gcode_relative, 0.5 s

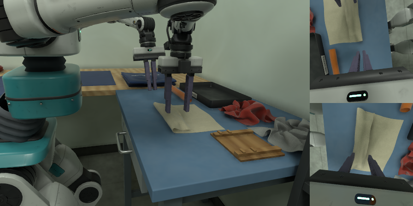R 433 -142 866, 0 0 -100, 100 -5 0, 53. L 415 78 883, 5 -26 -97, -100 6 -7, 11. Base. Camera 163 -715 1087, 30 90 -31, 95 -31 3

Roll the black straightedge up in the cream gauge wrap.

T1 G91 G1 X-15.4 Y20.9 Z-2.4
T2 G91 G1 X-20.8 Y-6.5 Z-2.9 A-0.3 B-4.2 C0.0 S7.3
